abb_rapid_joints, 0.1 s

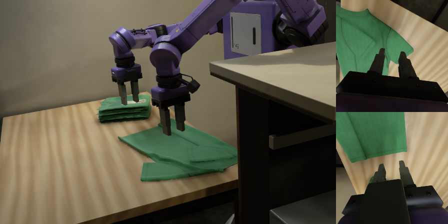R joints 79 25 103 82 -60 -120 -5, 552 -85 141, -1 0 -100, 98 20 -1, 35. L joints 139 23 16 98 -22 -60 -38, 524 260 141, -1 1 -100, 98 20 0, 35. Torso joints 745. Base. Camera 870 1194 526, -32 -89 -32, -93 36 -8
T_ROB_R: MoveAbsJ [79.4,25.1,102.8,82.4,-59.7,-119.7,-5.3], vmax, fine, tool0;
T_ROB_R: g_MoveTo 35.3;
T_ROB_L: MoveAbsJ [138.9,23.2,16.5,97.9,-21.9,-59.6,-38.2], vmax, fine, tool0;
T_ROB_L: g_MoveTo 35.0;
Set_torso [744.5];
Set_base [0.0,0.0,0.0];

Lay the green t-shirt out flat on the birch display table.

T_ROB_R: MoveAbsJ [76.9,21.7,103.3,76.1,-64.5,-117.1,-10.4], vmax, fine, tool0;
T_ROB_L: MoveAbsJ [129.1,19.9,19.9,86.0,-19.8,-61.0,-39.3], vmax, fine, tool0;
Set_torso [743.6];
Set_base [-0.1,0.0,0.0];
